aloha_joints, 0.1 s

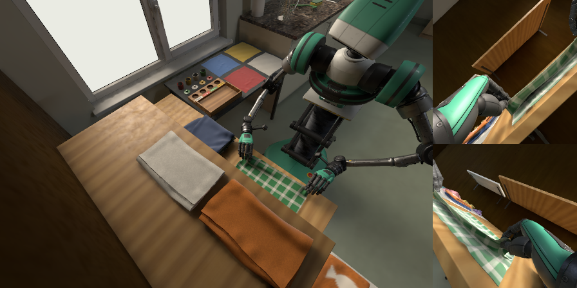R joints 8 30 -13 97 -68 23 95, 561 -152 39, 61 45 -65, 52 39 76, 0, tips 17 52 123, 22 63 126, 3 45 125, -13 47 121, -28 49 109. L joints 41 59 -84 111 -71 -60 117, 510 167 41, 84 -6 -54, -51 22 -83, 0, tips 13 -49 122, 22 -52 126, 2 -51 127, -12 -47 122, -28 -49 109. Torso joints 223. Base. Camera 1042 139 949, -39 -43 -81, -69 72 -6
[0.716, 1.031, -1.474, 1.939, -1.235, -1.043, 2.047, 0.00, 0.013, -0.049, 0.122, 0.022, -0.052, 0.126, 0.002, -0.051, 0.127, -0.012, -0.047, 0.122, -0.028, -0.049, 0.109, 0.132, 0.518, -0.221, 1.684, -1.179, 0.399, 1.660, 0.00, 0.017, 0.052, 0.123, 0.022, 0.063, 0.126, 0.003, 0.045, 0.125, -0.013, 0.047, 0.121, -0.028, 0.049, 0.109, 0.223, 0.000, 0.000, 0.000]

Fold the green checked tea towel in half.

[0.716, 1.031, -1.474, 1.939, -1.234, -1.043, 2.046, 0.05, 0.015, -0.030, 0.125, 0.022, -0.064, 0.126, 0.003, -0.061, 0.125, -0.013, -0.065, 0.122, -0.029, -0.066, 0.110, 0.132, 0.518, -0.221, 1.684, -1.179, 0.398, 1.660, 0.07, 0.015, 0.030, 0.125, 0.021, 0.066, 0.125, 0.002, 0.064, 0.126, -0.014, 0.068, 0.123, -0.029, 0.065, 0.110, 0.223, 0.000, 0.000, 0.000]
